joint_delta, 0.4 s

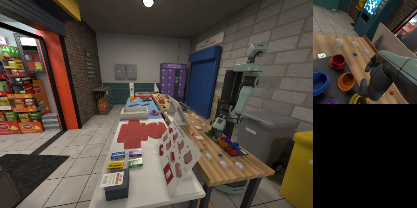R joints 62 19 107 2 -88 -2, 379 -508 61, 0 1 -100, 51 -86 -1, 13, tips 22 33 129, 23 79 131, 8 52 90, -13 49 80. Torso joints 664. Base. Camera 1046 -1124 565, -95 14 -28, 14 99 2

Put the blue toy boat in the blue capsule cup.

R458612314504574492501t500500500i500500500m500500500r500500500 B500500500
